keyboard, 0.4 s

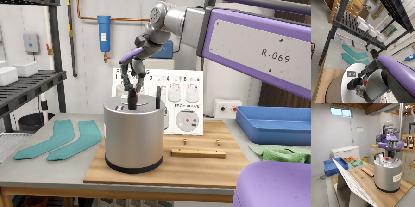R -65 190 707, 3 100 3, -80 0 61, 20, tips 14 28 122, 24 63 123, 6 63 123, -8 28 65, -17 31 56. Base. Camera 490, 1 32 95, 100 -3 0

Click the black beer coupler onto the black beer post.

> d19 r66 s21 k1 j1 z23 thumb 0 -11 0 index 0 16 1 middle 0 13 0 ring 0 1 7 little -1 0 7
